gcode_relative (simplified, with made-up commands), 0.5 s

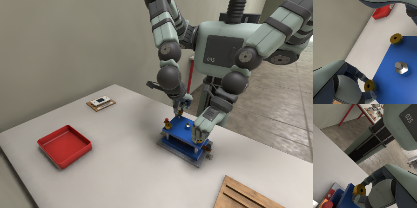R 393 -54 891, 1 -1 -100, -98 22 -1, 10, tips 12 24 104, 12 55 105, 6 38 53, -9 36 47. L 479 60 883, -1 0 -100, -94 33 1, 10, tips 13 -24 104, 12 -55 105, 6 -37 53, -9 -35 48. Base. Camera 853 129 1239, -71 -45 -54, -55 84 2

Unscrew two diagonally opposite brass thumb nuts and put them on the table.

T1 G91 G1 X0.1 Y-0.2 Z-0.1 A0.0 B0.0 C0.0 S0.0
T1 M100 (thumb) 0.8 0.7 -1.0
T2 G91 G1 X0.3 Y0.1 Z8.2 A-0.2 B-0.2 C3.5 S0.0
